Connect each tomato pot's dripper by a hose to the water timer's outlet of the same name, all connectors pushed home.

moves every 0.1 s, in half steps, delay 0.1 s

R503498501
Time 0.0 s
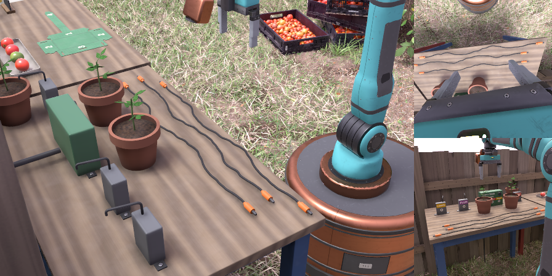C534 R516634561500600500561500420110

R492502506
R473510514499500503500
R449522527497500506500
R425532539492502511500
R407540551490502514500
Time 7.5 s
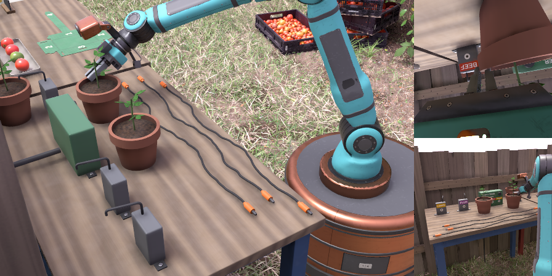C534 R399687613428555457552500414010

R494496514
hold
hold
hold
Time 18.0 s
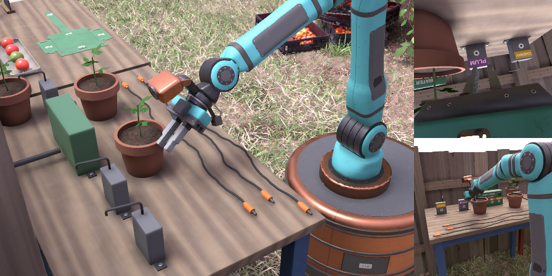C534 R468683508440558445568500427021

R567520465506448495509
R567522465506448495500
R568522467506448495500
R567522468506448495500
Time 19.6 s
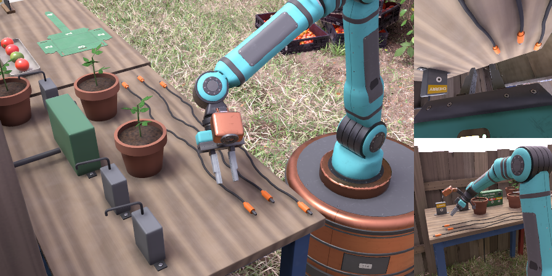C534 R508698490519572434596500527030

R555526480507458501500
R548530480505464502500
R540532481504472500500
R530530484503480501500
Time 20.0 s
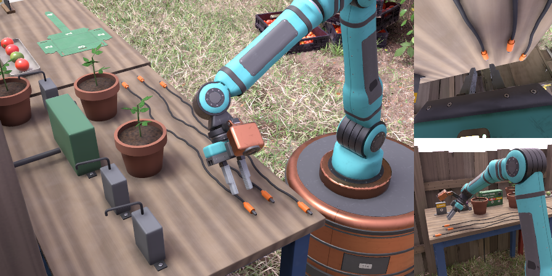C534 R516702487531575442589500546030

R521526489502486499500
R512516494
hold
hold
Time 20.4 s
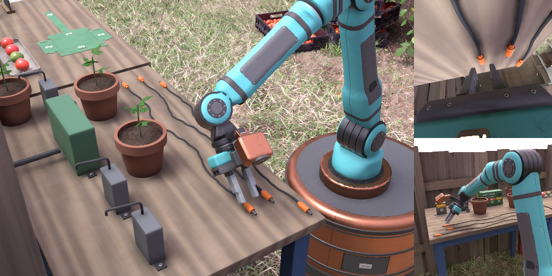C534 R520706484536576446584499555030

hold
hold
hold
R499498503
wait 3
R501498502
R501502502501502502500
R503506501501504502500
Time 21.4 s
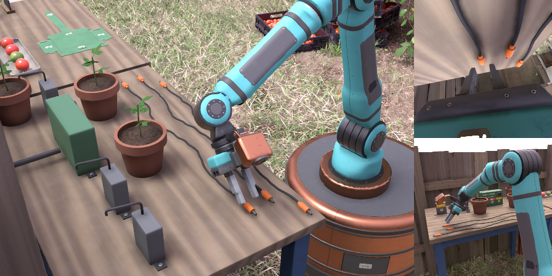C534 R520707484536576446584499555030

R504510498499506503500
R504510498
R504510498498504501500
R502510499500504500500
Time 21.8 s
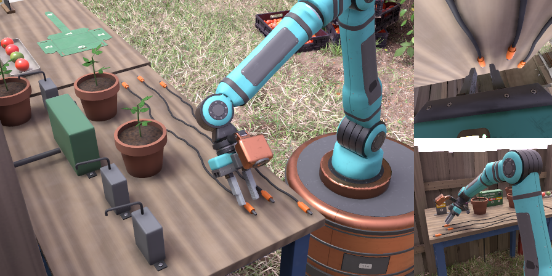C534 R520708484534576445585500553030

R503512501
R503512501
R501514502
R501514502
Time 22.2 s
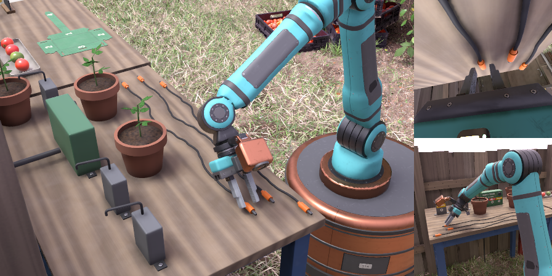C534 R520710484533576445586500551030

R501512502
R501508502
hold
hold
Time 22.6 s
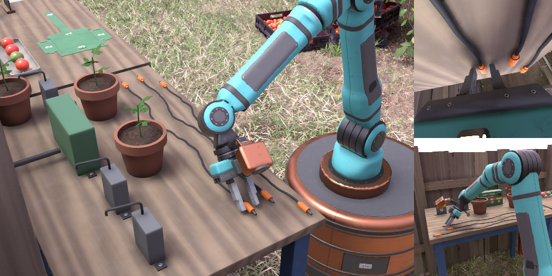C534 R520713484533576445586500551030

hold
R501498502500500500470
hold
hold
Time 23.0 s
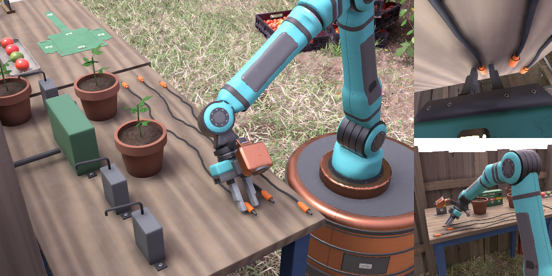C534 R520713484533576445586500551015

hold
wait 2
R498486501500504500500
R495474498500508500500
R487466496498516501500
